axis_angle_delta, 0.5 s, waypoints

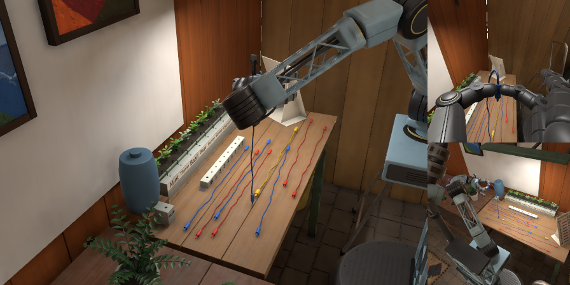R 549 348 1289, 19 -97 -17, -98 -20 -1, 4, tips 0 -16 157, 30 95 176, 0 12 159, -30 95 176. Base. Camera 168 1403 1750, 40 -76 -51, -90 -44 -3

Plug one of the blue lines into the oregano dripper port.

position: 7.5 -1.9 -3.7; rotation: -0.20 -0.03 0.98 5.3; gripper: 0.0; thumb: 0.0 1.1 -0.7; index: 0.0 0.0 0.0; middle: 0.0 -2.0 -1.2; ring: 0.0 0.0 0.0
base: 0.0 0.0 0.0
